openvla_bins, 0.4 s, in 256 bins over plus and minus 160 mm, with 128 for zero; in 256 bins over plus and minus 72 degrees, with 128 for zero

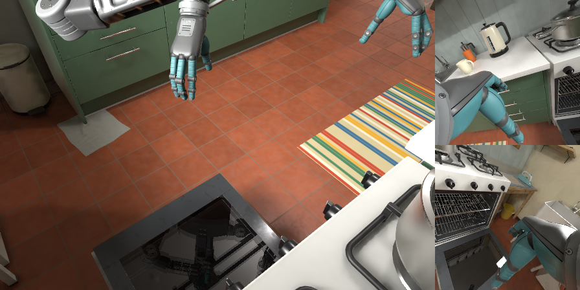R -42 -152 747, 12 69 71, -36 70 -62, 96, tips 15 -12 123, 21 106 124, 4 106 125, -13 107 122. L 397 -230 736, -6 81 58, -79 -40 47, 96, tips 15 12 123, 21 -106 124, 4 -106 125, -13 -107 122. Base. Camera 1347, 0 -68 -73

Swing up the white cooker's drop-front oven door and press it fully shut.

128 128 128 128 128 128 255 128 128 128 128 128 128 128 128 128 128 128 128 128 128 128 128 128 128 255 128 128 128 128 128 128 128 128 128 128 128 128 162 93 151
